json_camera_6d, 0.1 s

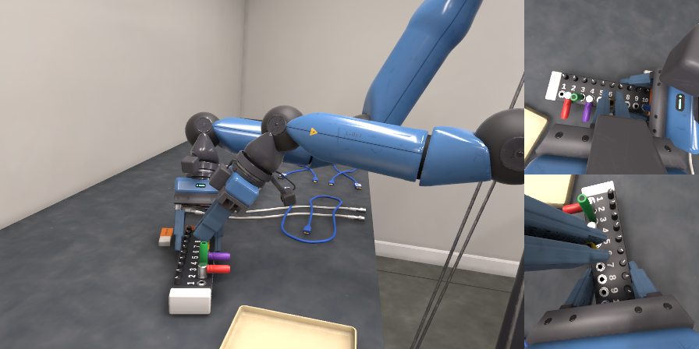R -118 131 722, -2 97 -23, -99 -4 -10, 60. L -100 98 676, -61 77 19, -8 -30 95, 12. Camera 375, 6 -95 -30
{"right": {"position": [-0.118, 0.131, 0.722], "rotation": [0.102, -0.230, -0.968, -0.995, -0.039, -0.095], "gripper": 0.060}, "left": {"position": [-0.100, 0.098, 0.676], "rotation": [-0.789, -0.563, -0.245, -0.082, -0.299, 0.951], "gripper": 0.012}}

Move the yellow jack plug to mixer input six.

{"right": {"position": [-0.116, 0.154, 0.724], "rotation": [0.100, -0.238, -0.966, -0.995, -0.040, -0.093], "gripper": 0.048}, "left": {"position": [-0.104, 0.104, 0.678], "rotation": [-0.794, -0.557, -0.243, -0.081, -0.299, 0.951], "gripper": 0.023}}
